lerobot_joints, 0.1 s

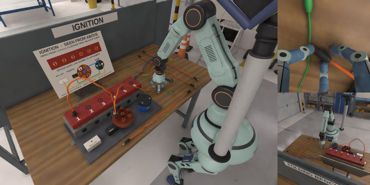R joints 10 27 121 -3 25 -70, 385 -83 858, -1 -5 -100, 45 89 -5, 36, tips 0 -29 147, 21 12 148, -21 13 148. Torso joints 275. Base. Camera 4 670 1621, 43 -58 -69, -80 -60 1
{"j1.pos": 9.9, "j2.pos": 26.7, "j3.pos": 121.1, "j4.pos": -3.2, "j5.pos": 24.9, "j6.pos": -70.2, "grip.pos": 26, "thumb_x.pos": 0.0, "thumb_y.pos": -29.3, "thumb_z.pos": 146.6, "index_x.pos": 21.1, "index_y.pos": 12.2, "index_z.pos": 148.2, "middle_x.pos": -21.5, "middle_y.pos": 12.5, "middle_z.pos": 147.9, "t1.pos": 275.3, "forward.pos": 0.0, "left.pos": 0.0, "turn_left.pos": 0.0}

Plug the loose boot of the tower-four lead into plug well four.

{"j1.pos": 10.0, "j2.pos": 26.8, "j3.pos": 121.1, "j4.pos": -2.8, "j5.pos": 24.7, "j6.pos": -70.6, "grip.pos": 20, "thumb_x.pos": 0.0, "thumb_y.pos": -29.5, "thumb_z.pos": 146.1, "index_x.pos": 15.5, "index_y.pos": 9.1, "index_z.pos": 147.6, "middle_x.pos": -16.5, "middle_y.pos": 9.5, "middle_z.pos": 147.8, "t1.pos": 275.3, "forward.pos": 0.0, "left.pos": 0.1, "turn_left.pos": 0.0}
